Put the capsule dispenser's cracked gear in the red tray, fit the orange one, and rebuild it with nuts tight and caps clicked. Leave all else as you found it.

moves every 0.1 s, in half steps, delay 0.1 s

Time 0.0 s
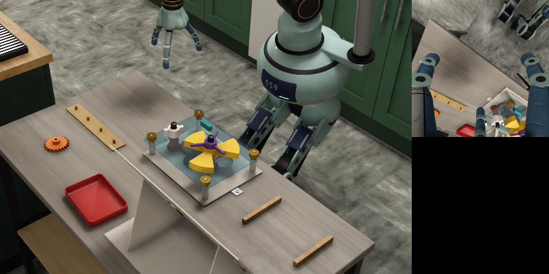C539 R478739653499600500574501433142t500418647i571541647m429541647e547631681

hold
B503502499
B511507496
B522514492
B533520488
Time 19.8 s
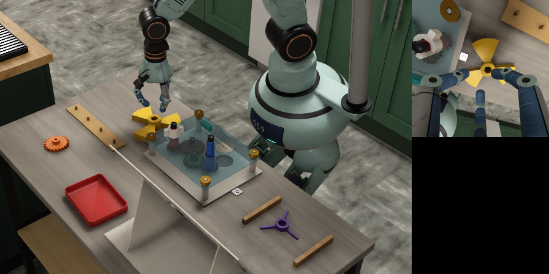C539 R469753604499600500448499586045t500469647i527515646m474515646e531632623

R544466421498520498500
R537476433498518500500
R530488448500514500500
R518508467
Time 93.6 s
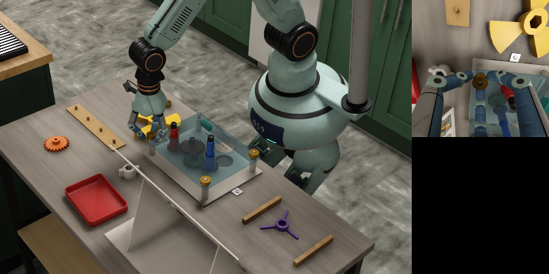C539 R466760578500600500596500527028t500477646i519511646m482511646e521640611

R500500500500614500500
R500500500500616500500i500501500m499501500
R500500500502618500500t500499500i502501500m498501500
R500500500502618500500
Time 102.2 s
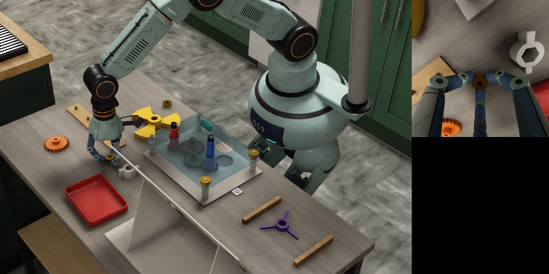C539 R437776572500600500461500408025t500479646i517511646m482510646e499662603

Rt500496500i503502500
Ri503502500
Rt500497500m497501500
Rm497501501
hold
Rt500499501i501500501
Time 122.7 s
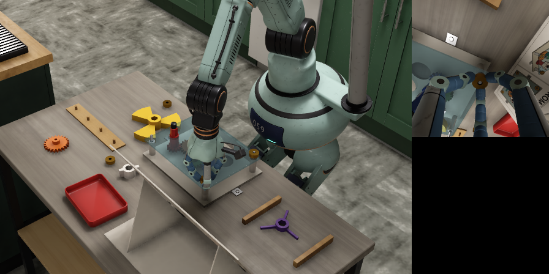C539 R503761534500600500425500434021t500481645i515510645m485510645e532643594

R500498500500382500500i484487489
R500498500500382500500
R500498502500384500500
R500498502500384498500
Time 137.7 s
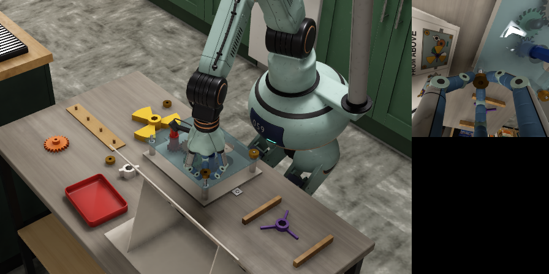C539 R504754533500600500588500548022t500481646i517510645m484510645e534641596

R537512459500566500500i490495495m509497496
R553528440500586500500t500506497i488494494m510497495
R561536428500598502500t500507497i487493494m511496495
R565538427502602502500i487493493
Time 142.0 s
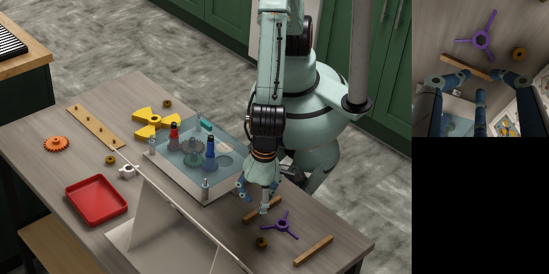C539 R536763522500600500410500457037t500474647i523513647m477513646e544642589

R498478578502608500500
R498478578502606500500
R498480578502606500500
R498480576502606502500
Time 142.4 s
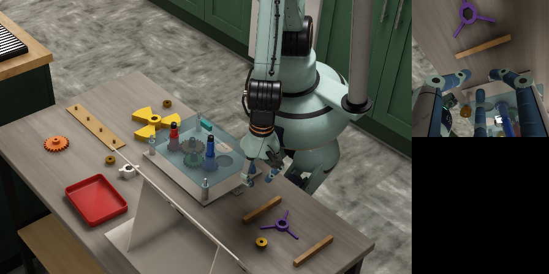C539 R536758539501600499407501536037t500474647i523513647m477513646e545634603

R498478576502606502500
R499478574502604500500
R497482566502594500500
R499494548502568500500
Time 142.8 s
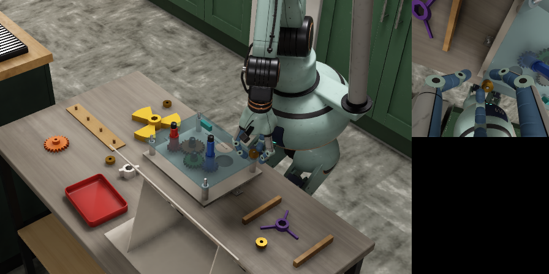C539 R536754554500600499452501588037t500474647i523513647m477513646e547629614

R500506528502540500500
R499508512502518500500
hold
R500500500500500500500
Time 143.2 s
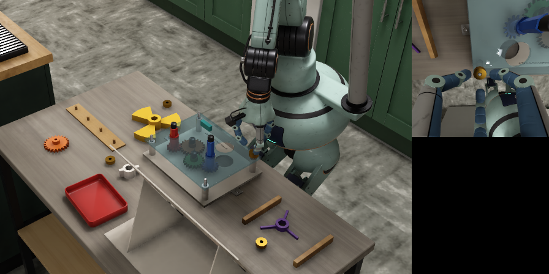C539 R535754561500600500486500599037t500474647i523513647m477513646e548628619

hold
R500502500
R502516498
R504528498
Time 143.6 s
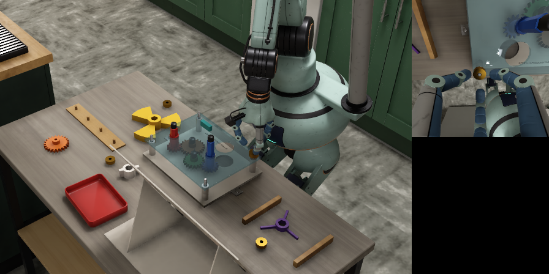C539 R535754561500600500486500599037t500474647i523513647m477513646e548628619

R502532498
R500528500
R500516500
hold
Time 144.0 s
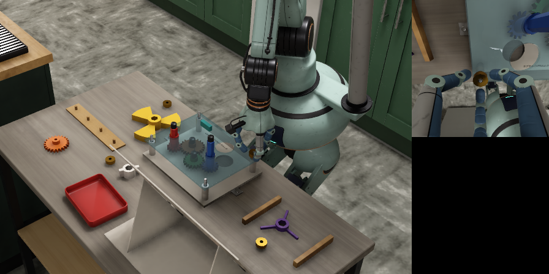C539 R536760561500600500486500599037t500474647i523513647m477513646e546630614

hold
Rt500506500i495497500m505497500
Rt500512500i490494500m510494500
Ri490494500m510494500
Rt500504498i494497498m506497498
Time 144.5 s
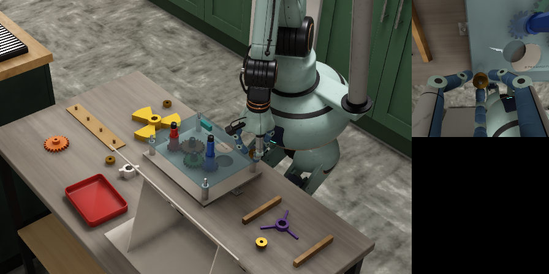C539 R536761561500600500486500599028t500479647i519511647m481511647e546630613

Rt500508495i489494493m511494493
R500502500t500514492i482490488m517490489
Rt500515492i481489488m518490488
Rm518490489
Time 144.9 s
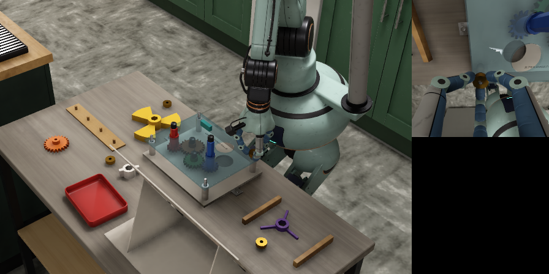C539 R536761561500600500486500599021t500482646i516510646m484508645e546630613

hold
Ri481488488m519491489
Rt500515493
R500498500500492500500
R500498500500452500500
R500498500500408500500
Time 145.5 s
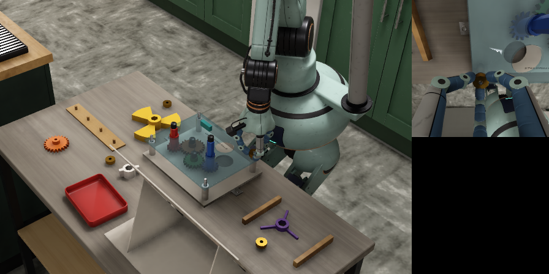C539 R536761561500600500479500598021t500482646i516510646m484508645e546630613

R500498500500388500500
R500498500500384498500
R500498500500382498500
R500498500498384498500
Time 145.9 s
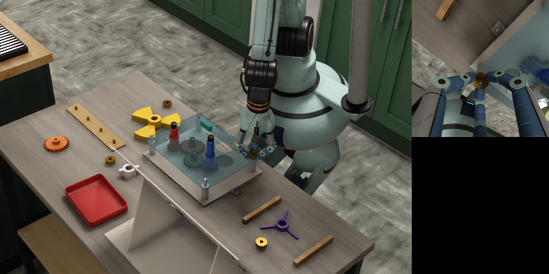C539 R536761561500600500413500549021t500482646i516510646m484509645e546630613

R500498498498386498500
R500498498500384500500
R500498498500384500500
R500498498500384498500
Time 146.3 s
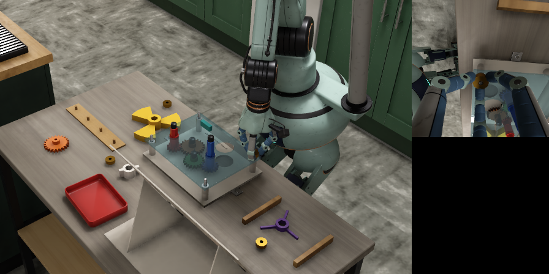C539 R536761561500600500407500464021t500482646i516510646m483508645e546630613

R500498498500384498500
R500498498498384500500i482487488m520492489
R502498498498384500500
R502498498500384500500
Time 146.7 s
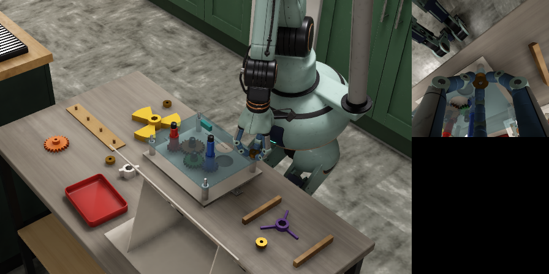C539 R536761561500600500478500402021t500482646i516509646m483508645e546630613

R502498498500382498500
R502498500500384498500
R502498500500386500500
R502498500500384500500
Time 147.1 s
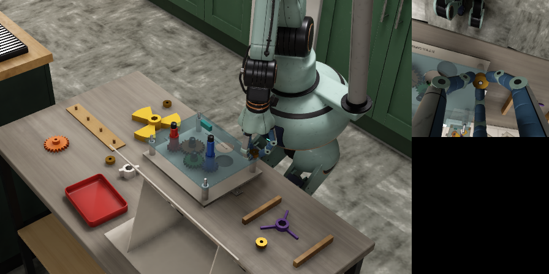C539 R536761561500600500553500415021t500482646i516509646m484509645e546630613

R502498500500384498500
R502498500500384498500
R502498500500382500500
R502498500500384500500
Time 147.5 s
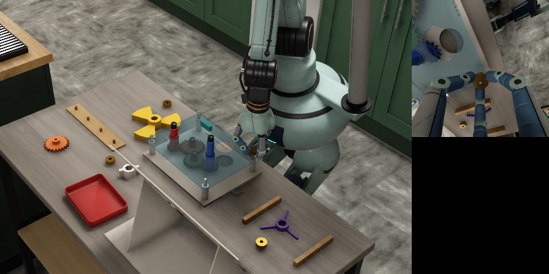C539 R536761561500600500599500487021t500482646i516509646m484509645e546630613

R502498500500384498500
R500498502500384498500
R500498502498384498500
R500498502498394500500
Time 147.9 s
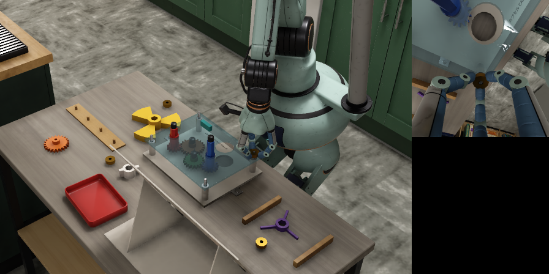C539 R536761561500600500573500569021t500482646i517509646m484509645e546630613

R500498500500432500500
hold
hold
R500498500500500500500
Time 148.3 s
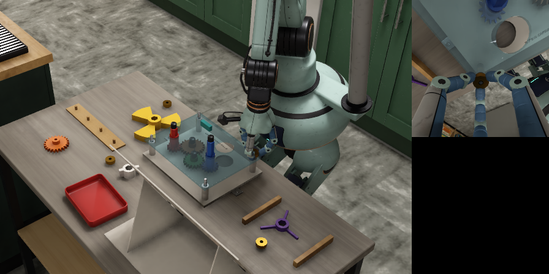C539 R536761561500600500539500592021t500482646i517509646m484509645e546630613

Rt500511495i486490492m515494493
Rt500504498i495496498m505498498
Rt500499500i501500500m499500500
Rt500497500i502501500m497501500
Rt500496500i503502500m497502500
hold
Rm499501500
Rt500498500m499501500
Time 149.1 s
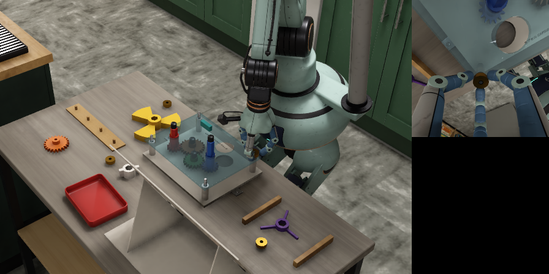C539 R536761561500600500539500592029t500477646i520511646m481511646e546630613

R500500502500508500500i501501500m498501500
R500500502500550500500
R500500500500594500500
R500500500500612500500t500499500
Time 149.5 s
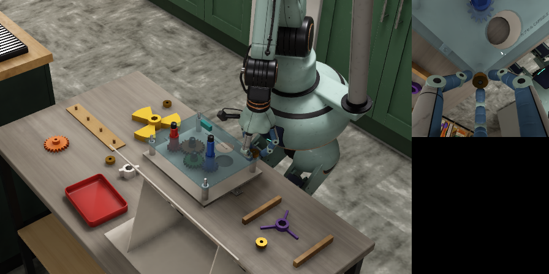C539 R536761561500600500562500578033t500476646i521512646m479512646e546630614

R500500500502614502500
R500502500502616502500
R500502498500618500500
R500500500500618500500
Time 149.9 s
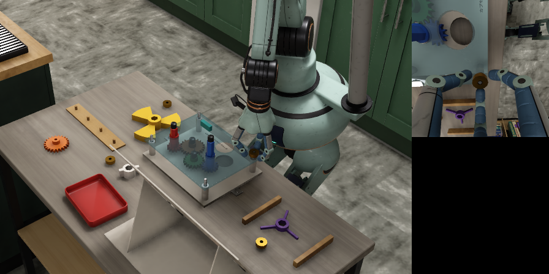C539 R536761561500600500600500502034t500475646i521512646m479512646e546630613

R500500500500616500500
R500500500500616502500
R500500500502616502500
R500500500502616500500
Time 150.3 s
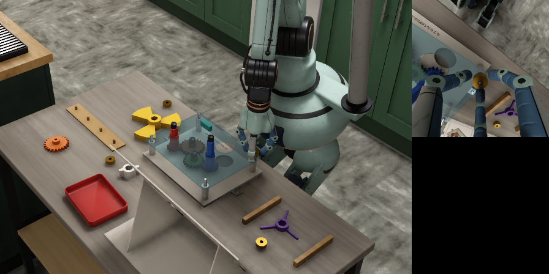C539 R536761561500600500564500424034t500475646i521512646m479512646e546630613

R500500500500616500500
R500500500500618500500
R500500500500616500500
R500500500500614502500
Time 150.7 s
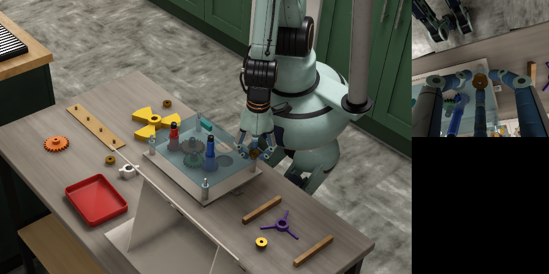C539 R536761561500600500481500402034t500475646i521512646m479512646e546630613

R500500500500616502500
R500500500500618500500
R500500500500618500500
R500500500500616500500
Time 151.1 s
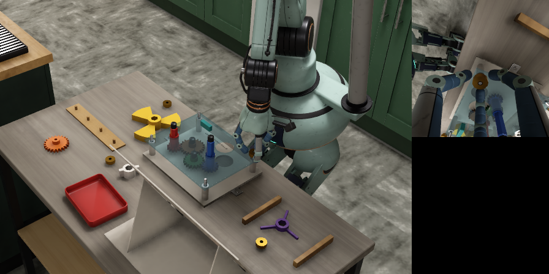C539 R536761561500600500412500453034t500475646i521512646m479512646e546630613

R500500500500616500500
R500500500502616500500
R500500500502616502500
R500500500500618502500
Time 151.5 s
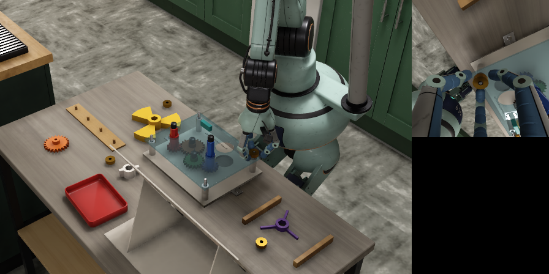C539 R536761561500600500413500549034t500475646i521512646m479512646e546630613

R500500500500616502500t500505500i495497500m504498500
R500500500500616500500t500503500i498499499m501499500
R500500500500608500500t500506498i491495496m508495497
R500500500500566500500t500504500i496498500m503498500
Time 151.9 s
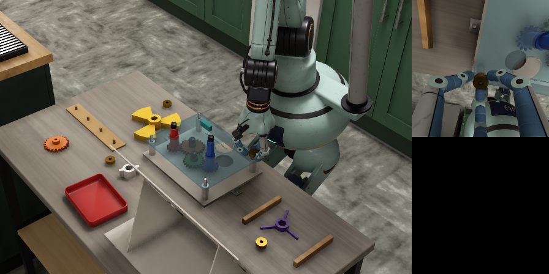C539 R536761561500600500472500596028t500478646i519511646m481511646e546630613

R500500500500514500500t500503501i502501501m502499501
R502500500500454500500t500502500i496499499m503498499
R502502500500406500500t500508496i487494493m512493494
R500502502500388500500t500513493i481489489m517491490
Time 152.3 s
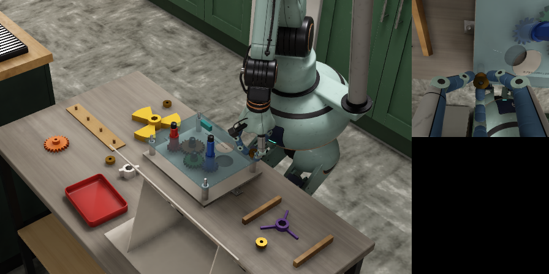C539 R536761561500600500465500594024t500481646i518511646m483509646e546630613

R498500500500384500500t500513493i481487488m519492489
R500498500500382500500
R500498500500382498500m519494490
R500498498500382498500
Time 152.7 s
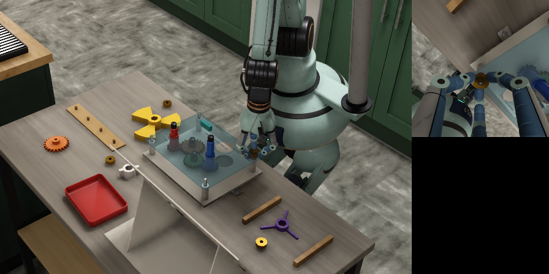C539 R536761561500600500405500533020t500482645i516510645m483507645e546630613

R500498498498382498500m519495490
R500498498498384498500
R500498498500384500500
R500498498500384500500
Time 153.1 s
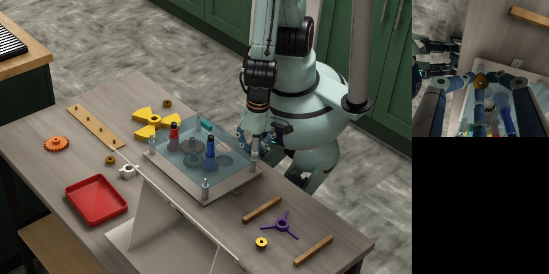C539 R536761561500600500415500447020t500482645i516510645m483507645e546630613

R500498498500382498500
R500498498500382498500i483486489m520496490
R502498498498382498500
R502498498498382498500
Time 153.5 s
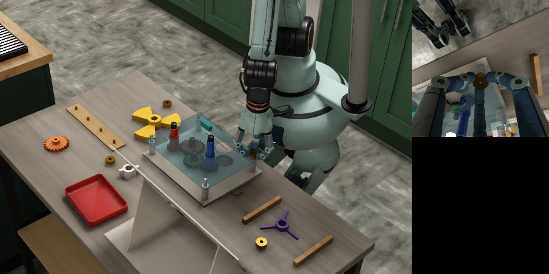C539 R536761561500600500488500401021t500482645i516509645m484508645e546630613

R502498498500382500500
R502498500500382500500
R502498500500382500500
R502498500500384500500
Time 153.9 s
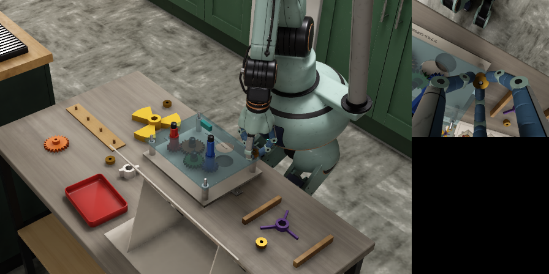C539 R536761561500600500570500429021t500482645i517509645m484508645e546630613

R502498500500384498500
R502498502500384498500m519497491
R502498502500382500500
R502498502500384500500
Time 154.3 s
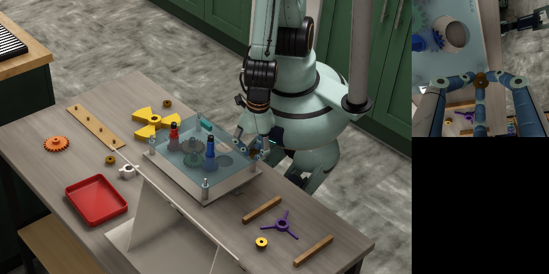C539 R536761561500600500600500509021t500482645i517509645m485509645e546630613

R502498502500382498500
R500498502500382498500
R500498502500392500500i480489488
R500498502500432500500
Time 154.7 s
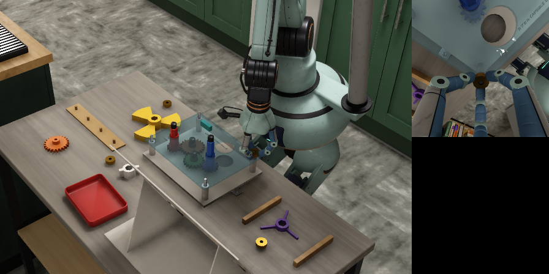C539 R536761561500600500548500588021t500482645i517509645m485509645e546630613

hold
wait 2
Rt500506497i490494495m510498496
R498498502500500500500t500501500i499500500m501500500
Rt500498500i502501500m498501500
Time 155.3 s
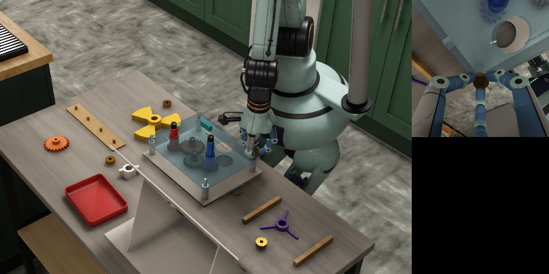C539 R536761561500600500538500593022t500481645i518509646m484509645e546630613

Rt500497500i502501500m498502500
hold
R500500500
R500500500500528500500
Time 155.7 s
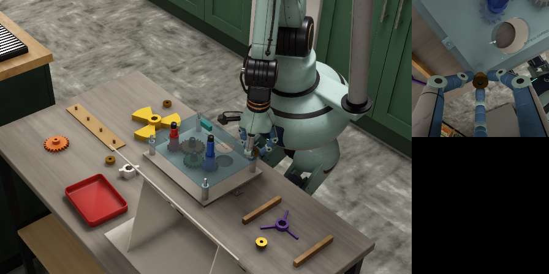C539 R536761561500600500538500592027t500478645i519510646m482511645e546630614

R500500500500574500500
R500500500500606500500
R500500500500616502500t500499500i501501500m499501500
R500500500500616502500t500498501m498501501
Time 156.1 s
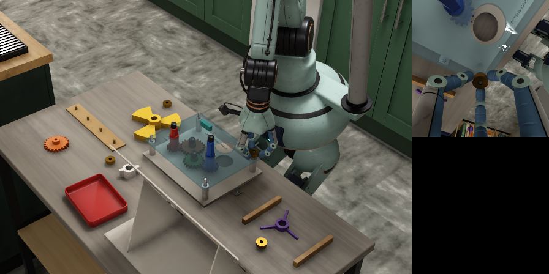C539 R536761561500600500589500546028t500478645i520510646m482511645e546630614

R502500500500616500500
R500500500500618500500t500498501i501501501m498501501
R500500500502616500500
R500500500502616500500m498500500
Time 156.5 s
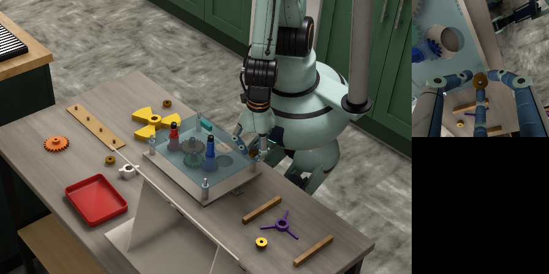C539 R536761561500600500595500470031t500476646i521512646m480512646e546630614

R500500500500616502500t500499500
R500500500500616502500m499500500
R500500500500616500500i500501500
R500500500500618500500
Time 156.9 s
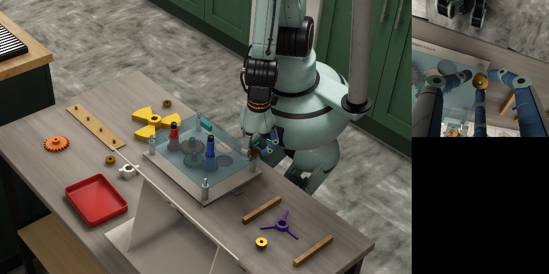C539 R536761561500600500537500407033t500475646i521512647m479512646e546630614

R500500500500616500500
R500500500500616500500
R500500500500618500500
R500500500502618500500
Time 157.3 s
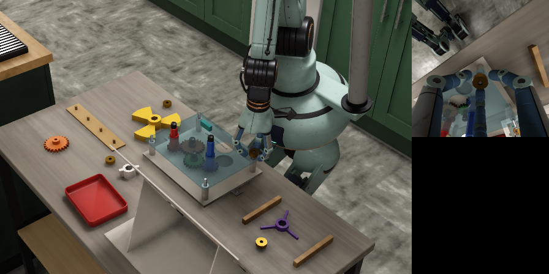C539 R536761561500600500451500413034t500475646i521513647m479512646e546630614

R500500500502616500500
R500500500500616502500
R500500500500616502500
R500500500500616500500
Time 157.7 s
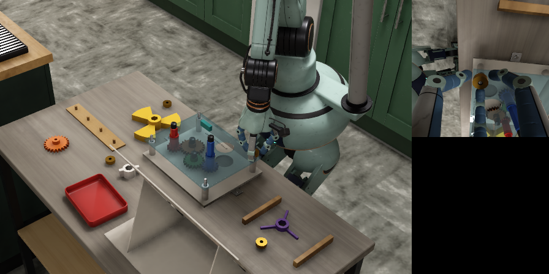C539 R536761561500600500400500494034t500475646i521513647m479512646e546630614

R500500500500618500500
R500500500500616502500
R500500500502616502500
R500500500502618500500t500511500i491494500m509495500
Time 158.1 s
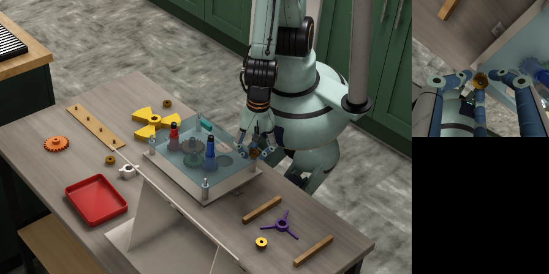C539 R536761561500600500425500566034t500475646i521513647m479512646e546630614

R500500500500618500500t500504499i495496498m505497498
R500500500500590502500t500503500i497498500m503498500
R500500500500542502500t500504499i495498498m504498499
R500500500500484500500t500512496i487494494m511493495
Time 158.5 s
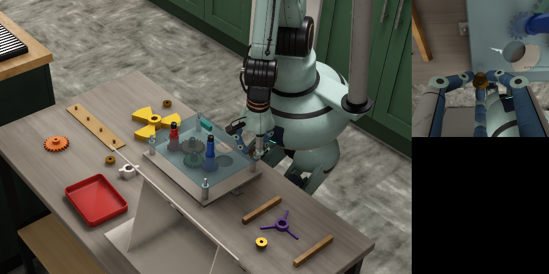C539 R536761561500600500490500599024t500480647i518509647m483510646e546630614

R500500500500428498500t500514494i483492491m515491492
R500500500500394498500i484491492
R502500502500384500500t500513494i484490492m516492492
R502500502498382500500t500514493i483489490m518491490
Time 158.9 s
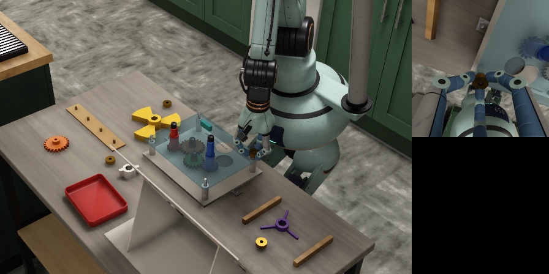C539 R536761561500600500437500577021t500482646i516510646m483508646e546630613

R500500500500382498500t500516492i481488488m520490488
R500500500500382498500t500517491i480487487m521489487
R500500500498382500500m521490488
R500498500498384500500i480487488
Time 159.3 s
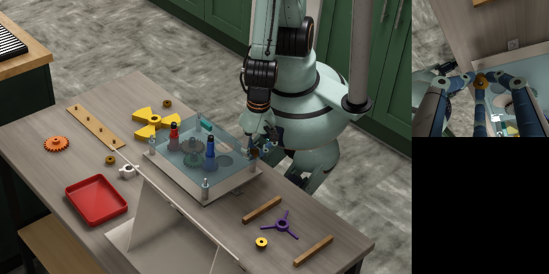C539 R536761561500600500401500488021t500482646i515509646m483508646e546630614

R500498500500384500500
R498500500500384498500
R500500500500382498500
R500498498500384500500
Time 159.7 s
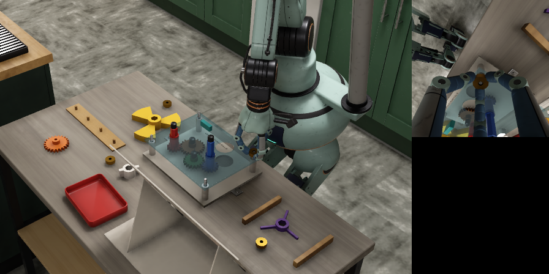C539 R536761561500600500447500415021t500482646i516509646m483509646e546630614

R500498498500384500500
R500500498500382498500
R500500498500384498500
R500498498498382500500
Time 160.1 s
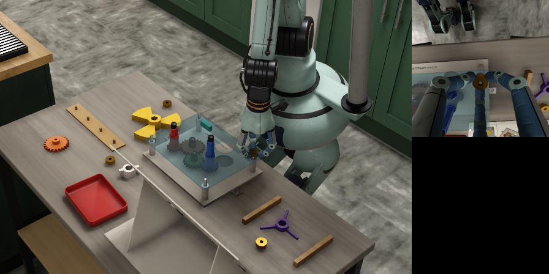C539 R536761561500600500522500402021t500482646i516509646m483508646e546630614

R500498498498382500500
R500500498500384498500
R502500498500384498500
R502500498500384500500
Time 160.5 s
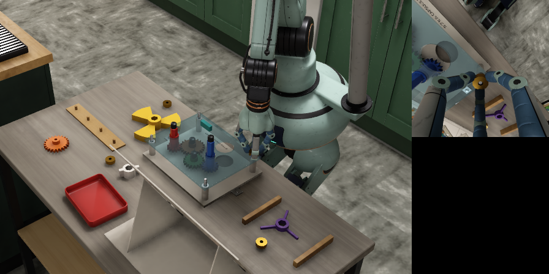C539 R536761561500600500594500467021t500481646i516509646m484508646e546630614

R502500498500384500500
R502500498500382498500
R502500500498384498500
R502500500498384500500
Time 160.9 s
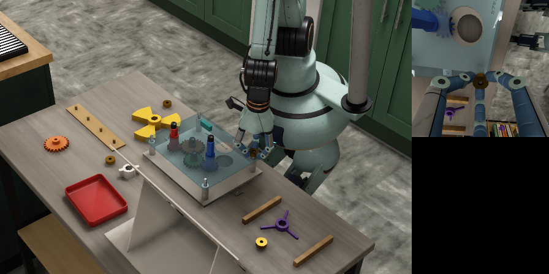C539 R536761561500600500591500542021t500482646i516509646m484508646e546630613

R502500500500384500500
R502500500500410500500
R502500500500456500500
R502500500500488500500
